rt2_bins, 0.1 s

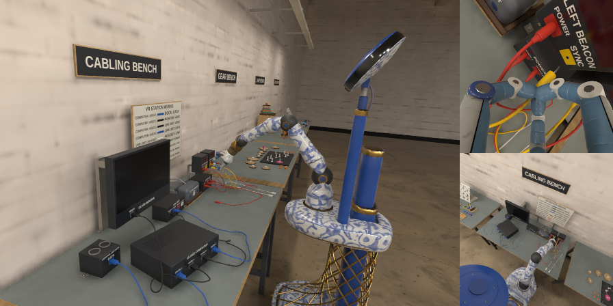R 698 -76 164, 61 0 -79, 38 -88 30, 0, tips 0 -8 134, 5 4 130, -7 7 134. Base. Camera 97 1527 702, 30 -92 -24, -95 -32 6

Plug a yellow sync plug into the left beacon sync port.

0 131 128 127 131 132 124 233 128 128 128 128 128 128 128 128 128 128 128 128
